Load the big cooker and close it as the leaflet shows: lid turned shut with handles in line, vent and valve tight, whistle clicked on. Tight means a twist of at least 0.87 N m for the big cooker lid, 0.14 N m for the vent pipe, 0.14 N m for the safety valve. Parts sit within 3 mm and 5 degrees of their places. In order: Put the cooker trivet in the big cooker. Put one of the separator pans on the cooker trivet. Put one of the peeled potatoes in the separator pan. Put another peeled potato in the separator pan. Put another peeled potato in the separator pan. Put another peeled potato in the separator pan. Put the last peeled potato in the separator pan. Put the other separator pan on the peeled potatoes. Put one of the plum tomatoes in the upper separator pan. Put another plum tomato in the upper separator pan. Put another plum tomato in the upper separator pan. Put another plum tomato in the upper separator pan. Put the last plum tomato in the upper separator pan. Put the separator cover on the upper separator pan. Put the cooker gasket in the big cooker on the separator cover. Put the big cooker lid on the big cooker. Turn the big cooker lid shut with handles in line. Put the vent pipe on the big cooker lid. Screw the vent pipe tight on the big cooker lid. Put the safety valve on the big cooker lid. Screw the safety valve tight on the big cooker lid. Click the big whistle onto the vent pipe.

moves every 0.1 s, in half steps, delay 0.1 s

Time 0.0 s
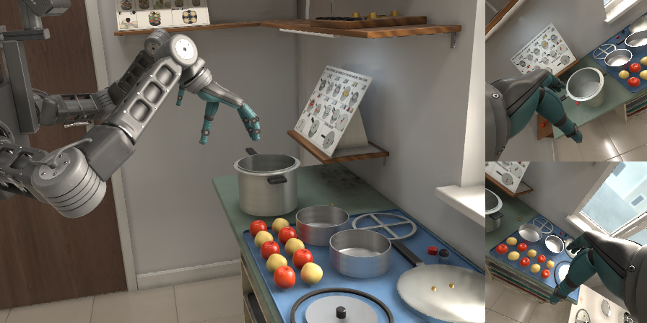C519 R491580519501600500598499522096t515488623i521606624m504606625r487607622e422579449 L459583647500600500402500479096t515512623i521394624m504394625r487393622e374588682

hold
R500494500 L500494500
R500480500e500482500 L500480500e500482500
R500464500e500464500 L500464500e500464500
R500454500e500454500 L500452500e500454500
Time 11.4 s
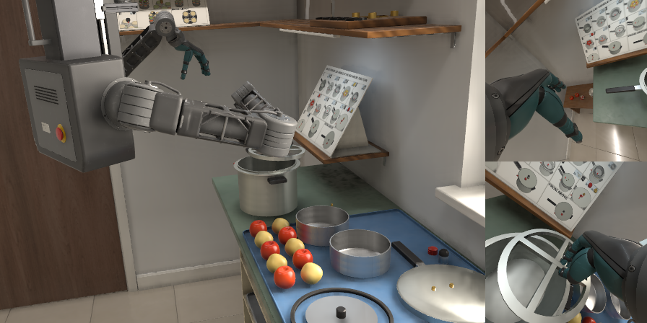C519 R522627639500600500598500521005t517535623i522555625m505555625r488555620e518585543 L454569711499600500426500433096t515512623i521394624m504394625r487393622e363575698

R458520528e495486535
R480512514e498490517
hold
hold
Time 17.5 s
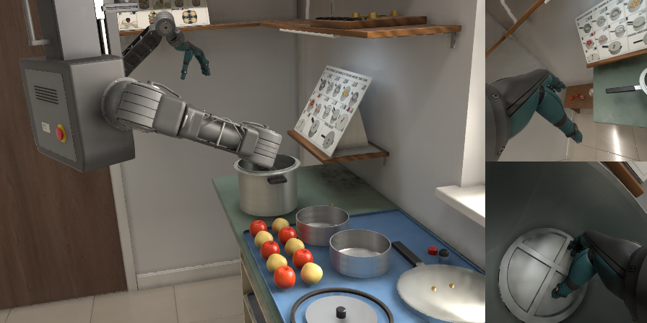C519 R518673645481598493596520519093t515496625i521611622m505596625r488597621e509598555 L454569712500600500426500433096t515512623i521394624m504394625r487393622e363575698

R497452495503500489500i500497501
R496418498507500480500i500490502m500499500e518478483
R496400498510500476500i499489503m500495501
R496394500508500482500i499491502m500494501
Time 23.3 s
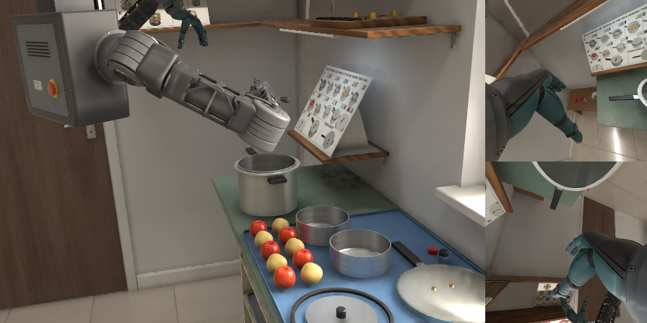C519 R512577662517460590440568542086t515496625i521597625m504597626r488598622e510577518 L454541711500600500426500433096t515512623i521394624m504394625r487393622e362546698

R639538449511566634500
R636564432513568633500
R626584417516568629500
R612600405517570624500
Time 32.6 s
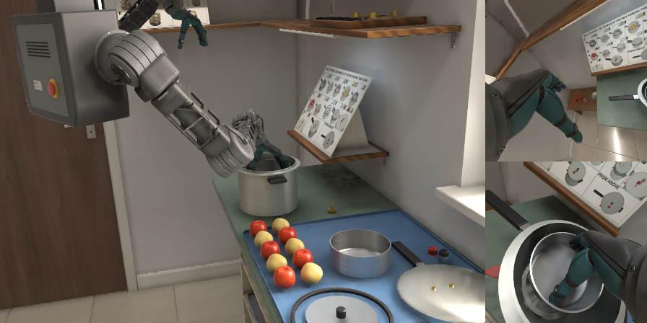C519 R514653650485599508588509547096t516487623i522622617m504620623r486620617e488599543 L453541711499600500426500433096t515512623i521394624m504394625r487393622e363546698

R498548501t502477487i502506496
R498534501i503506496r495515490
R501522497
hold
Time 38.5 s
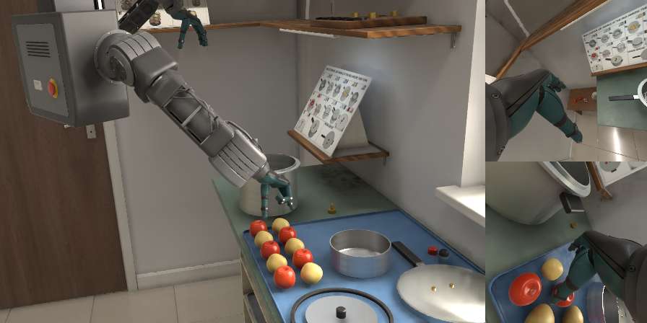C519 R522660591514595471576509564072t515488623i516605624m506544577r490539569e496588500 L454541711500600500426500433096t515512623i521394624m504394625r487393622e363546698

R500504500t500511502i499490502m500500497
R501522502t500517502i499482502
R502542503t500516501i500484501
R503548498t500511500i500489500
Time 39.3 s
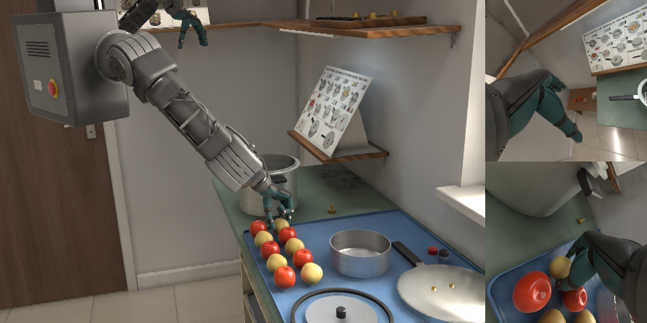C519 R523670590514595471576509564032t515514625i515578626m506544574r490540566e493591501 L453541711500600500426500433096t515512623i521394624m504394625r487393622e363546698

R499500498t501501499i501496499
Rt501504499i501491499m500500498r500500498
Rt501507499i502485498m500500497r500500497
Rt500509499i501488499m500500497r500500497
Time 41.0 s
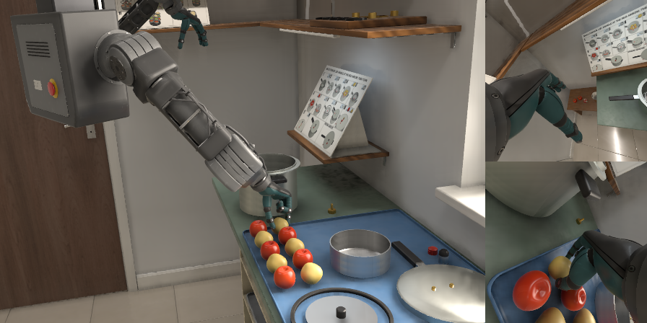C519 R523668590514595471576509564031t515514624i515576625m506545563r490542556e494591501 L453541712499600500426500433096t515512623i521394624m504394625r487393622e363546698

R496412530500510500500
R495406544500514500500e517500539
R495406551500518500500e517504555
R494406554500520500500
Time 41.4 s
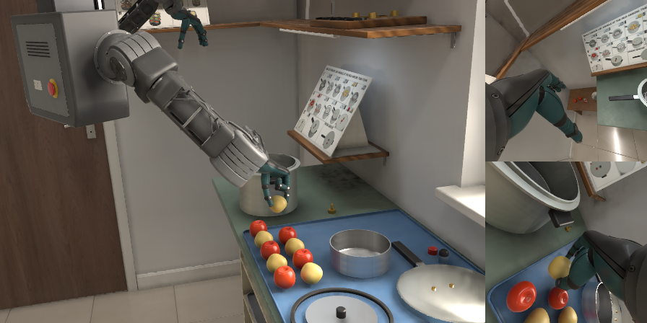C519 R522647597511595470581508558031t515515624i515576625m506545563r490543556e498589507 L453541711500600500426500433096t515512623i521394624m504394625r487393622e363546698

R494410554498518501500
R496410553498518501500
R495414556500518500500
R495436567500518500500
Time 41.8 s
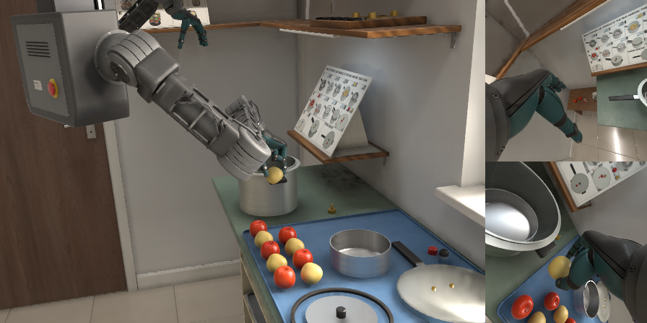C519 R521630607507595469588509547030t515515624i515576625m506545563r490543556e499591518 L453541711499600500426500433096t515512623i521394624m504394625r487393622e363546698

R491464581499518498500
R489492594499520498500
R488512596500520500500e479494609
R490528593500518500500
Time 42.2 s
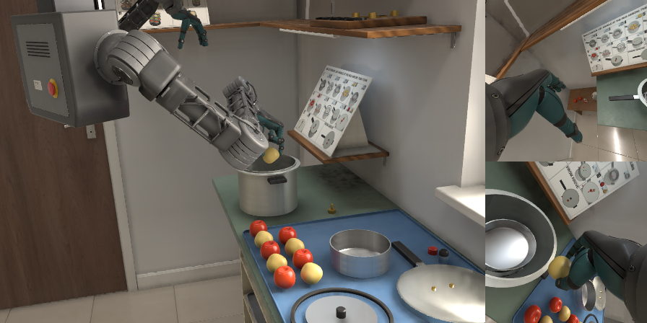C519 R519621624503595468594509534030t515515624i515576625m506545563r490544556e497591540 L454541711499600500426500433096t515512623i521394624m504394625r487393622e363546698

R493540585500516500500
R492560560502512499500
R495576532502506499500
R501592506
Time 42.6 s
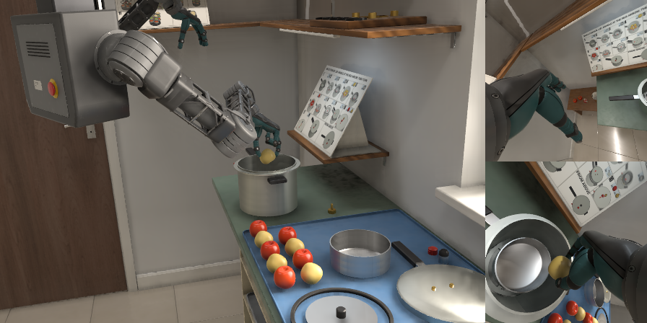C519 R517632642498595468597509522030t515515624i515576625m506545563r490544556e489590560 L453541712499600500426500432096t515512623i521394624m504394625r487393622e363546698

R503596494502500499500
R502580487
R501556490
R502528496
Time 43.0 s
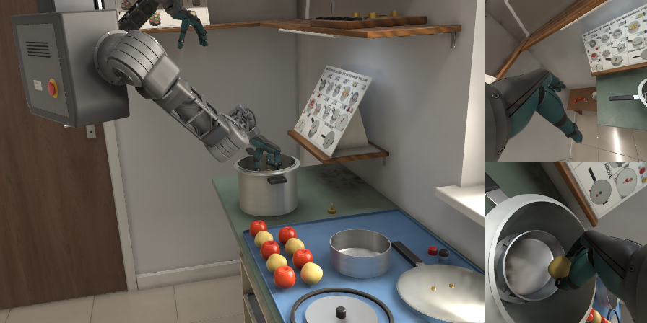C519 R517650641498595468597509522030t515515624i515576625m506545563r490544556e485594559 L453541711499600500426500433096t515512623i521394624m504394625r487393622e363546698

hold
hold
hold
R506516490e505500493
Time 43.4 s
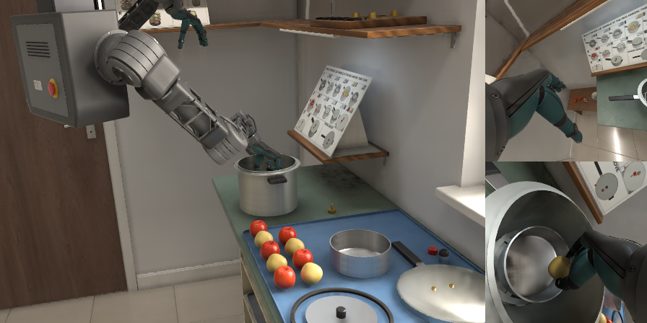C519 R517652641499595468597509522030t515515624i515576625m506545563r490544556e485594559 L454541711500600500426500433096t515512623i521394624m504394625r487393622e363546698

R511536482e505502488
R510548481
R505548488
R502540495
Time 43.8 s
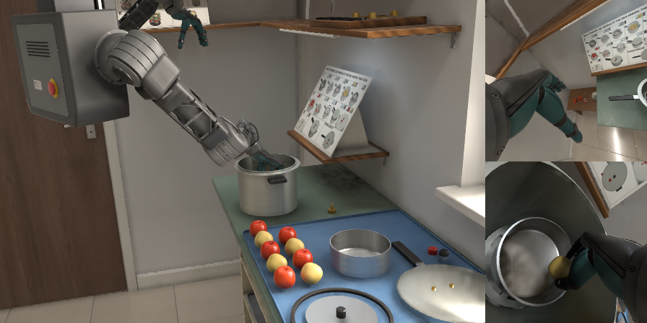C519 R519661637499595468597509522030t515515624i515576625m506545563r490544556e485595557 L453541711499600500426500433096t515512623i521394624m504394625r487393622e362546698

R501528497
R500514500
hold
hold
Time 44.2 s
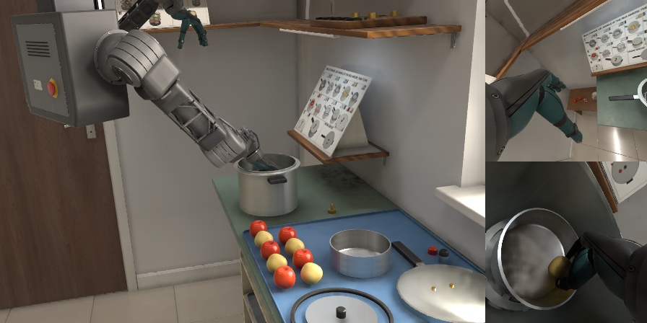C519 R519665637499595468597509522030t515515624i515576625m506545563r490544556e484596558 L453541712500600500426500433096t515512623i521394624m504394625r487393622e362546698

hold
R500500500t500506499i501494499
Rt501500500i500499500
Rt500498500i500502500
Rt500496500i500504500
Rt500490500i500511500m500499503r500499502
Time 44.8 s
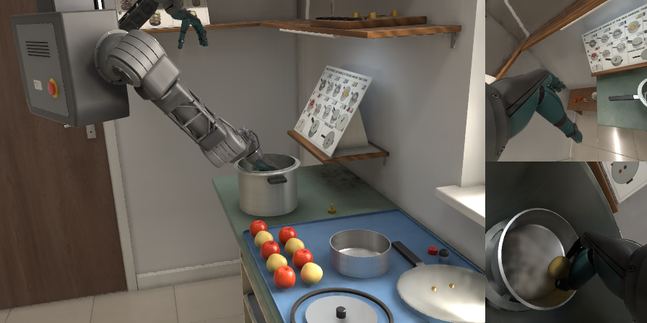C519 R519665637499595468597509522034t515512624i515578625m506545563r490544556e484596558 L454541711500600500426500433096t515512623i521394624m504394625r487393622e362546698

Rt500487500i500515500m500500506r500499505
Rt500491500i500511500m500500506r500499505
Rt500497500m500500506r500499505
Rm500499505r500499505
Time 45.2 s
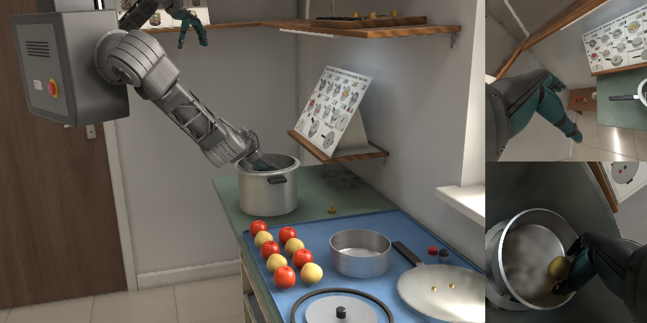C519 R519665637499595468597509522052t515501625i515592625m506544570r490542561e484596558 L453541712500600500426500433096t515512623i521394624m504394625r487393622e362546698

Rm500499504r500499504
Rr500499503
hold
R501486502
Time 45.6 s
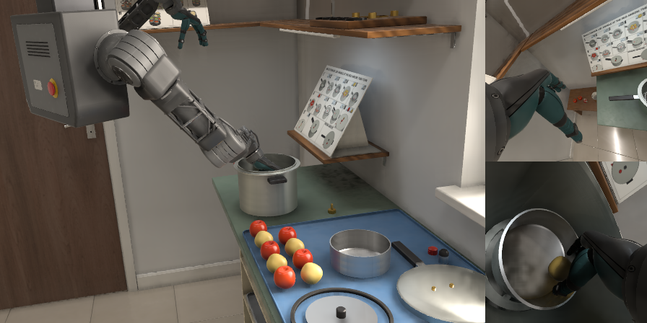C519 R519665637499595468597509522051t515501625i515592625m506543574r490541566e484596558 L453541712500600500426500433096t515512623i521394624m504394625r487393622e362546698

R501460502
R499430507
R497408515
R495398516
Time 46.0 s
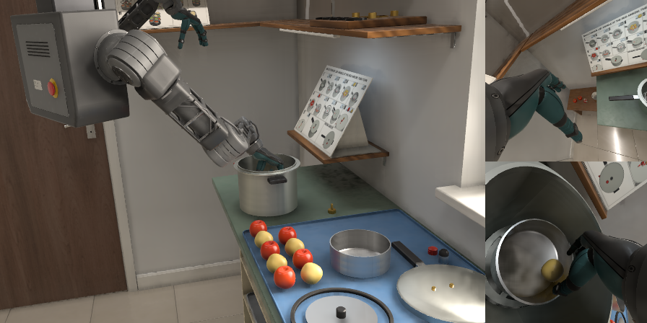C519 R519654638499595468597509522051t515501625i515592625m506543574r490541566e486595557 L454541711500600500426500433096t515512623i521394624m504394625r487393622e362546698

R496398514e526476509
R501408493498496501500
R504422463498492501500
R506442434498490501500
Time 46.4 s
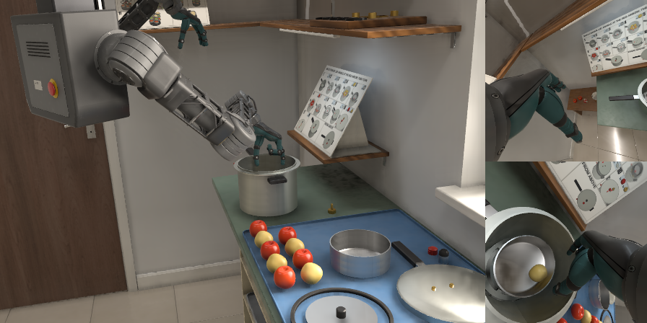C519 R519632637500595468596509525051t515501625i515592625m506543574r490541566e492591554 L454541712500600500426500433096t515512623i521394624m504394625r487393622e363546698

R509460414500486500500
R512484404500484500500
R512516399498486501500
R510538400498486501500
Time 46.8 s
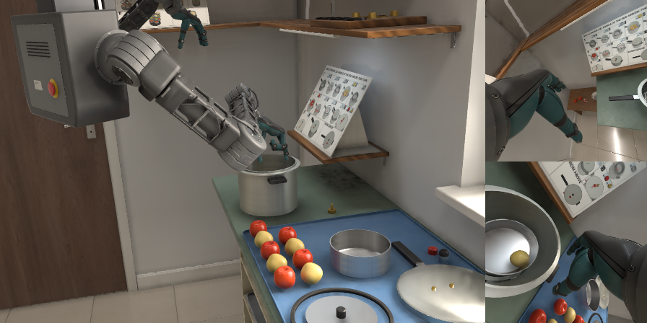C519 R521628617503595469593508535051t515501625i515592625m506543574r490541566e498592532 L454541711500600500426500433096t515512623i521394624m504394625r487393622e363546698

R511546402498484501500e508490385
R514548403500484500500e507478386
R512550404500486500500
R510550405500486500500
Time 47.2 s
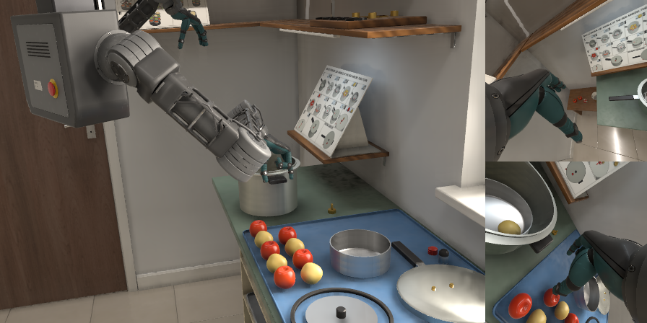C519 R524638596507595469589508546051t515501625i515592625m506543574r490541566e498589508 L454541711500600500426500433096t515512623i521394624m504394625r487393622e363546698

R512550404500484500500
R514550403500484500500
R512550404501486502500
R510550405501486502500
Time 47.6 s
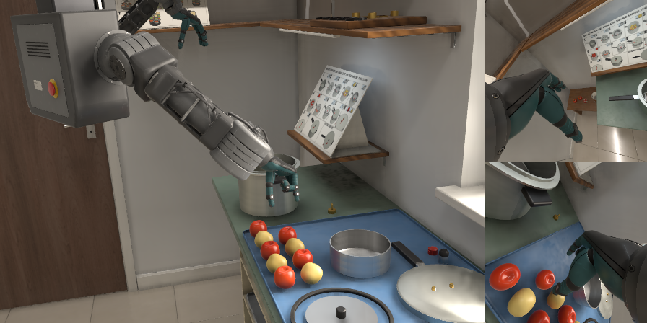C519 R526649575511595470583508556051t515501625i515592625m506543574r490541566e497578487 L454541711500600500426500433096t515512623i521394624m504394625r487393622e363546698

R512548404500486500500
R512542415500486500500
R507532436500490500500
R503522461500494500500
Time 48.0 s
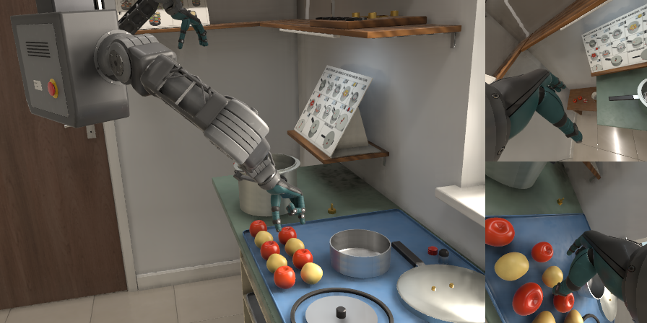C519 R529658558514595471577508563051t515501625i515592625m506543574r490541566e497565476 L454541711500600500426500433096t515512623i521394624m504394625r487393622e363546698

R503510485
hold
hold
R500500500
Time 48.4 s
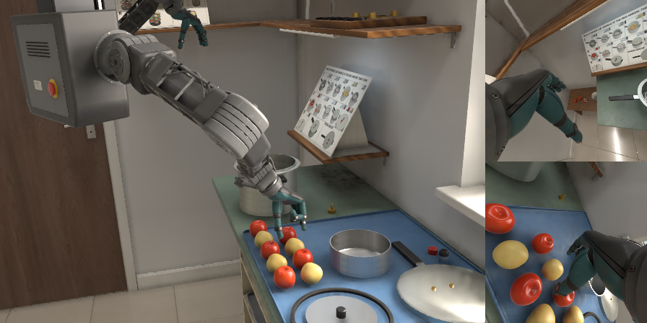C519 R529660556514595471576508564051t515501625i515592625m506543574r490541566e497564475 L454541712500600500426500433096t515512623i521394624m504394625r487393622e363546698

R502512499t500511500i500488500
R504534500
R506548499t500510500i500489500
R506548494t500510500i500488500
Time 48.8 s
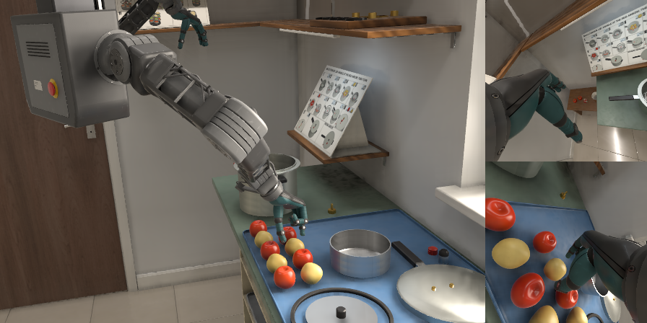C519 R530666555514595471576508564035t515512625i515581625m506543574r490541566e495568476 L453541712499600500426500433096t515512623i521394624m504394625r487393622e363546698

R505534493t500509500i500489500
Rt500509500i501500500
Rt501502499i501497499
Rt501506499i501492499m500500498r500500498
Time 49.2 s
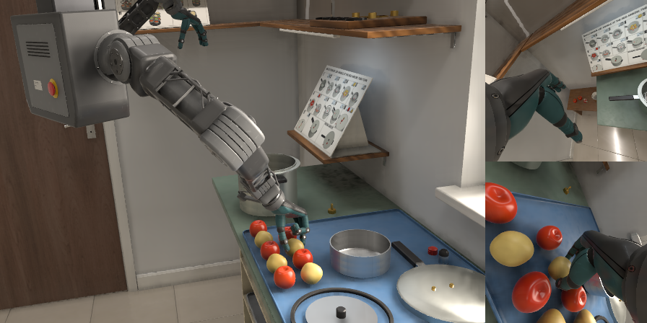C519 R531670555514595471576508564030t514515625i515577625m506543574r490540566e494571477 L454541711500600500426500433096t515512623i521394624m504394625r487393622e363546698

R499504498t502509499i501485498m500500497r500500497
Rt502510499i502487498m500500497
Rt502512499i502487498m500500497r500500497
Rm500500497r500500497
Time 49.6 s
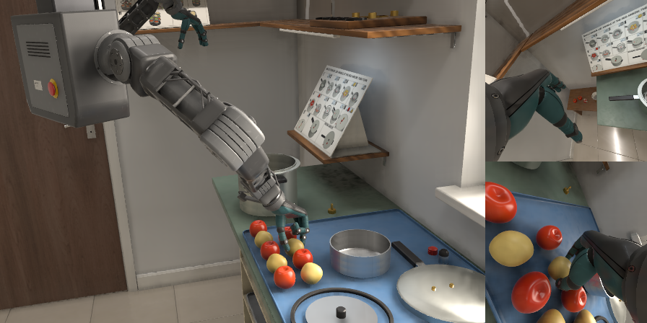C519 R531670555514595471576508564030t515514624i515575625m506543570r490541562e494571477 L454541712500600500426500433096t515512623i521394624m504394625r487393622e363546698

Ri501488498m500500497
Rm500500497r500500497
hold
Rm500500497r500501497
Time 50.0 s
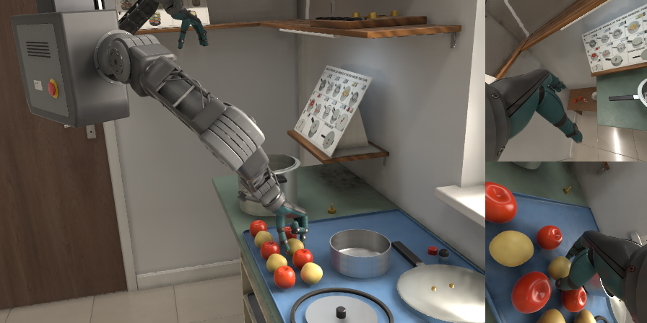C519 R531670555514595471576508564030t515514624i515575625m506543566r490541559e494571477 L454541712500600500426500433096t515512623i521394624m504394625r487393622e363546698

hold
R499488498
R497462499m500501498r500501499e515468494
R499434514500494500500
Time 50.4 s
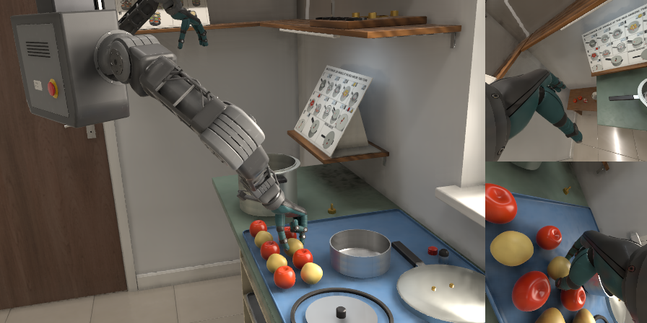C519 R530667555514595471576508564029t516515625i515574625m506544564r490542557e496568476 L453541712499600500426500433096t515512623i521394624m504394625r487393622e363546698

R499416535500486500500
R494412554498480501500
R492416567498476501500
R492422576501474502500
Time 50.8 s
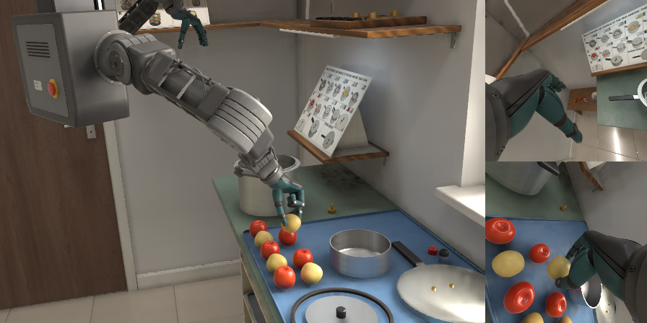C519 R529648565518595473567509574029t516515625i515574625m506544563r490542556e499561477 L453541711500600500426500433096t515512623i521394624m504394625r487393622e363546698

R491430581501474502500
R489440587500474500500
R489448594500474500500
R489456598500474500500
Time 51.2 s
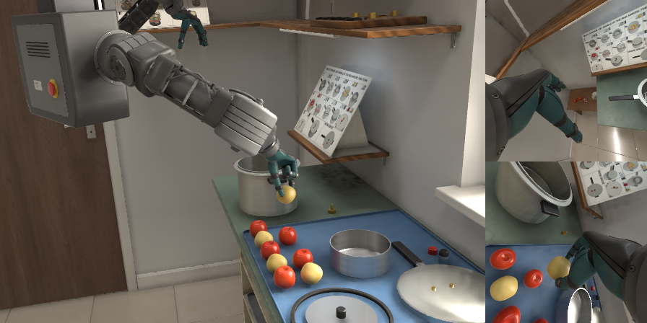C519 R528636581522595476553509584029t516515625i515574625m506544563r490542556e501565481 L454541711499600500426500433096t515512623i521394624m504394625r487393622e363546698

R488462601500474500500
R487464604501474502500e518538577
R487464604501474502500
R489464603502474499500
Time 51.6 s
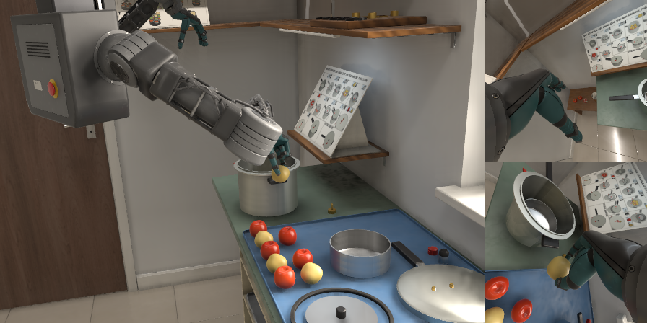C519 R525627606526595481533509594029t516515625i515574625m506544563r490542556e506576501 L454541712499600500426500432096t515512623i521394624m504394625r487393622e363546698

R489468603502474499500
R489478603500474500500
R489490603500472500500
R488508601503474501500
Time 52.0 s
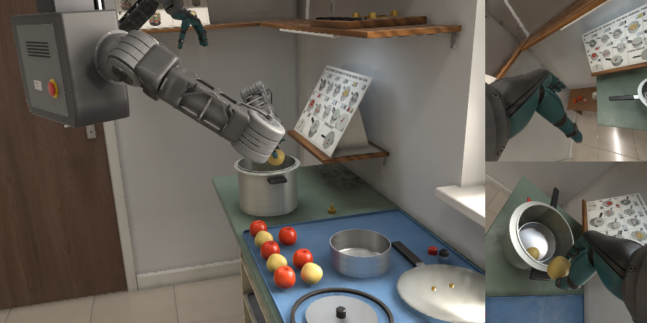C519 R523622628529595487514509599029t516515625i515574625m506544563r490542556e507581520 L454541712499600500426500433096t515512623i521394624m504394625r487393622e363546698

R490526595503476501500
R493546582502478499500
R499564563500484500500
R506580538500490500500
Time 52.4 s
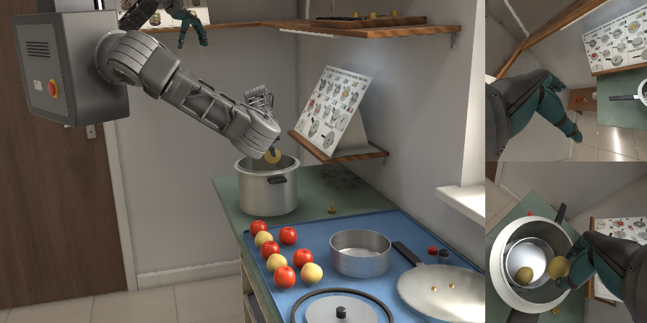C519 R521631647531595492498509600029t516515625i515574625m506544563r490542556e505584536 L454541712499600500426500433096t515512623i521394624m504394625r487393622e363546698

R511594515
R512594500502498499500
R509576495t500512498m500501500r500501499
R507548496
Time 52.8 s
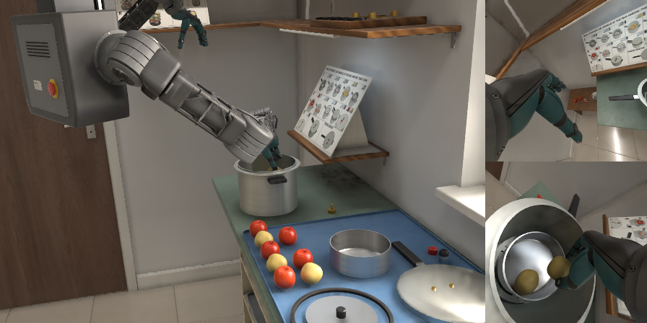C519 R523648649531595493495509599029t516515625i515574625m506544563r490542556e501587539 L453541711499600500426500433096t515512623i521394624m504394625r487393622e363546698

R503520498
R502504499
hold
hold
hold
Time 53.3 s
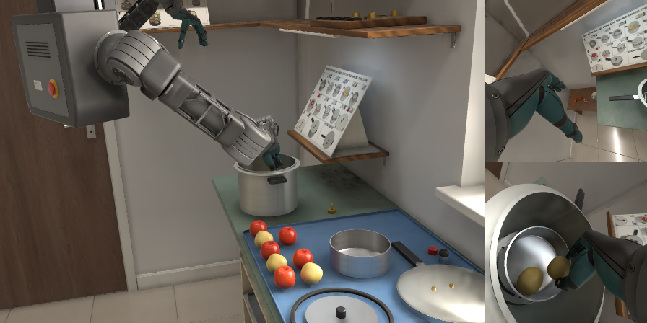C519 R524652649531595493495509600029t516515624i515574625m506545563r490543555e500589540 L454541711500600500426500433096t515512623i521394624m504394625r487393622e363546698

R512516500
R522536502e498498513
R522546502
R514546501
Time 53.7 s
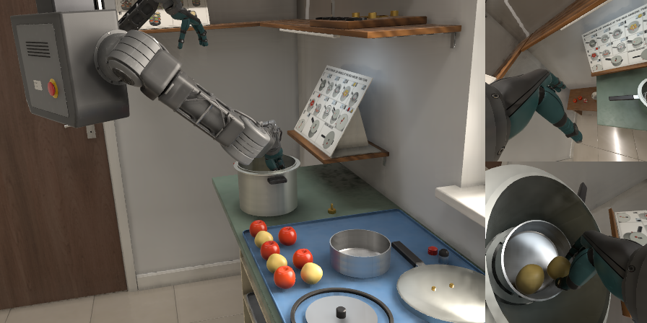C519 R527658649531595493495509599029t516515624i515574625m506545563r490543555e499589542 L454541712500600500426500433096t515512623i521394624m504394625r487393622e363546698

R506542499
R502532499
R500514500
R500504500
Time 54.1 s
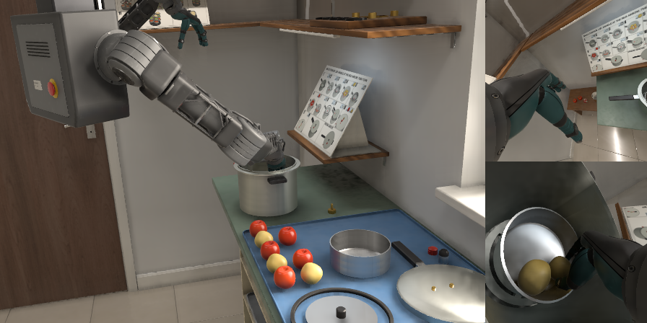C519 R528665649531595493495509600030t515515624i515574625m506545563r490543555e497590544 L454541711500600500426500433096t515512623i521394624m504394625r487393622e363546698

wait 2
Rt500509499i501492499
Rt500503500i500497500
Rt500499500i500501500
Rt500497500i500503500
Rt500496500i500504500
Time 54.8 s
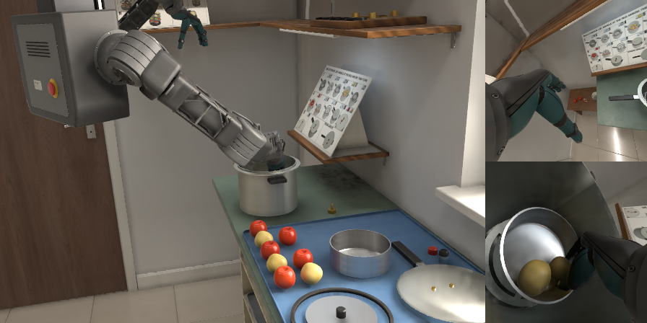C519 R528665649531595493495509600032t515513624i514575625m506545563r490543555e497590544 L454541712500600500426500433096t515512623i521394624m504394625r487393622e363546698

hold
Rt500499500i500504500m500499502r500499502
Rt500502500m500499505r500499505
Rm500500506r500499506
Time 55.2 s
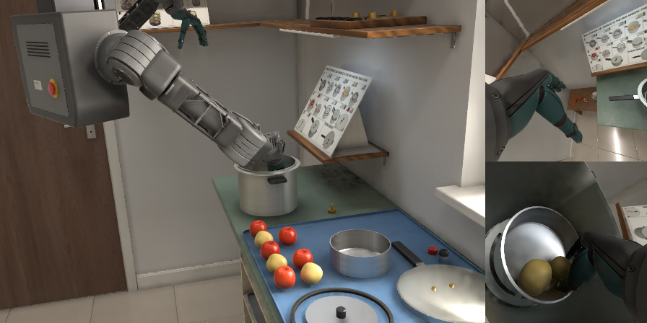C519 R528665649531595493495509600037t515510624i514580625m506545564r490543556e497590544 L453541712500600500426500433096t515512623i521394624m504394625r487393622e363546698

Rm500500506r500499505
R500496500t500501500m500500506r500499505
R498474501m500499504r500498504
R497450502
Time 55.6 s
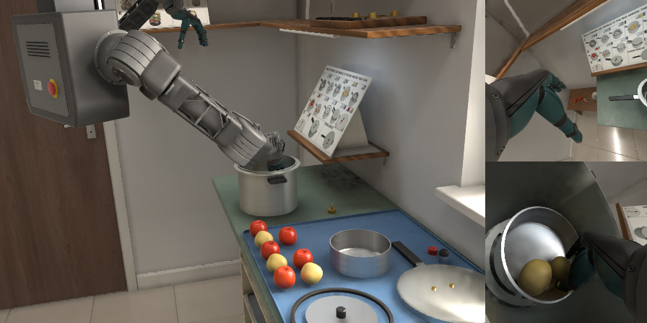C519 R528665649531595493495509599036t515512624i514581625m506544571r490541563e497590544 L453541711500600500426500433096t515512623i521394624m504394625r487393622e363546698

R492424502m500500501
R485408502m500500501r500500501
R482402501
R485408494
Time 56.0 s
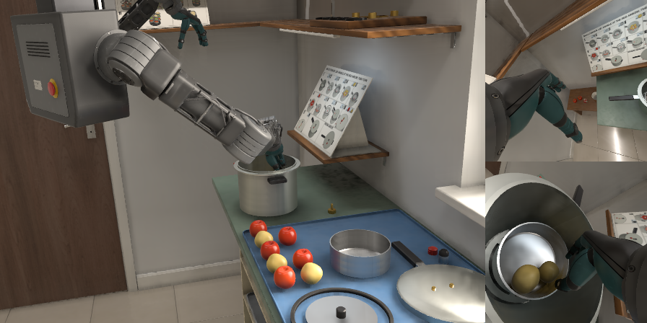C519 R525647649532595493495508600035t515512624i514581625m506544574r490540566e502587539 L454541711500600500426500433096t515512623i521394624m504394625r487393622e363546698

R505426476
R525446458
R532468454e523476459
R528482464
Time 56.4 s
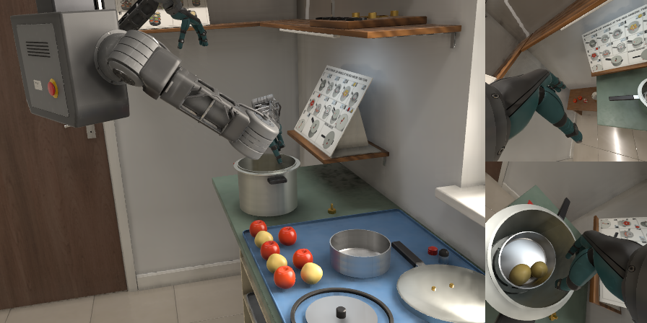C519 R528632643532595493496509600035t515512624i514581625m506544574r490540566e507582531 L454541711500600500426500433096t515512623i521394624m504394625r487393622e363546698

R517492481
hold
R500500500
hold
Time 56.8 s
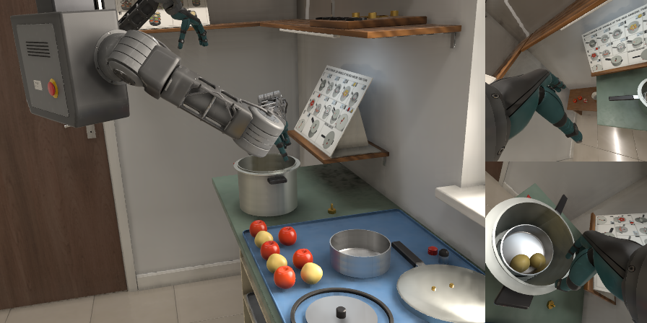C519 R531631639531595493495509600035t515512624i515581625m506544574r490540566e508581529 L453541712500600500426500433096t515512623i521394624m504394625r487393622e362546698

hold
hold
R491494473500506500500t500489500i501511500
R482488444500512500500
R472484417498516501500i500509500
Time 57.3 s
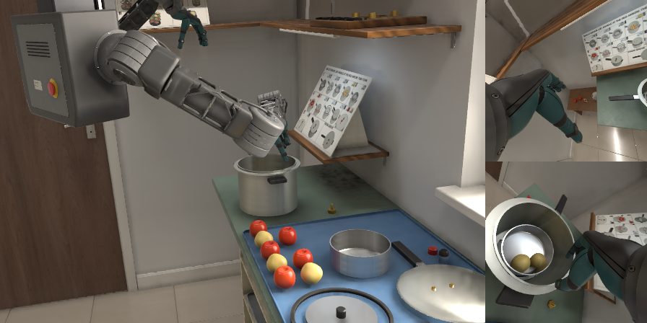C519 R529630635531595492499509600043t515507625i515587626m506544574r490540566e508580523 L454541712500600500426500433096t515512623i521394624m504394625r487393622e363546698

R467482406500518500500i500503500
R465486398500520500500
R466498395498522501500
R468520403498522501500
